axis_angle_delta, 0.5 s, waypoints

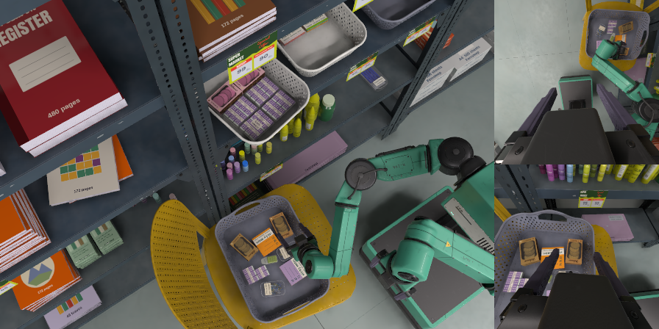R 498 -337 577, -11 -70 -71, -99 15 0, 69. L 455 -42 989, 0 0 -100, 0 -100 0, 80. Camera 802 -51 2200, -18 -32 -93, -83 55 -3

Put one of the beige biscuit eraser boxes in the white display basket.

right position: 0.0 0.0 -0.9
left position: 0.0 -0.1 -0.9; rotation: -0.09 -0.82 -0.57 0.1
